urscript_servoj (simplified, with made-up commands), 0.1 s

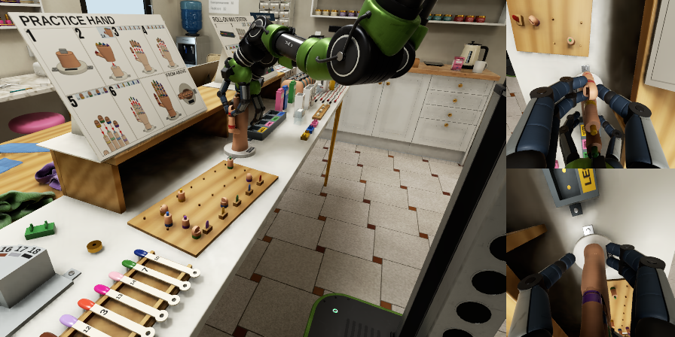R joints -6 8 87 -10 -55 -164, 580 -182 104, 0 0 -100, -99 12 0, 45, tips 0 -31 146, 12 31 147, -12 31 147. L joints -37 21 76 -30 -63 -146, 580 -72 162, 9 12 -99, 99 -11 8, 8, tips 0 14 144, 12 -13 145, -12 -9 145. Torso joints 815. Base. Camera 171 727 433, 34 -82 -46, -92 -40 4
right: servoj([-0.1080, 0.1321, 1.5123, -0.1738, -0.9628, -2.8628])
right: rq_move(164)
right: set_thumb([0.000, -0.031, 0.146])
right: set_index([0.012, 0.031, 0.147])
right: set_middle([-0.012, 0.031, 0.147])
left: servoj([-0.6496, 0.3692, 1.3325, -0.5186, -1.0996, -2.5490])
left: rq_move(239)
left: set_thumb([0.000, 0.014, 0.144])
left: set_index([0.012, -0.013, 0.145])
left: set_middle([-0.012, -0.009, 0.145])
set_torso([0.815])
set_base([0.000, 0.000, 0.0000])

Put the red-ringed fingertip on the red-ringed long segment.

right: servoj([-0.1096, 0.1351, 1.4928, -0.1830, -0.9560, -2.8586])
right: set_index([0.012, 0.030, 0.147])
right: set_middle([-0.012, 0.030, 0.147])
left: servoj([-0.6498, 0.3734, 1.3015, -0.5208, -1.0790, -2.5353])
left: rq_move(255)
left: set_thumb([0.000, 0.000, 0.139])
left: set_index([0.012, 0.001, 0.139])
left: set_middle([-0.012, 0.000, 0.142])
set_torso([0.814])
set_base([0.000, 0.000, -0.0001])
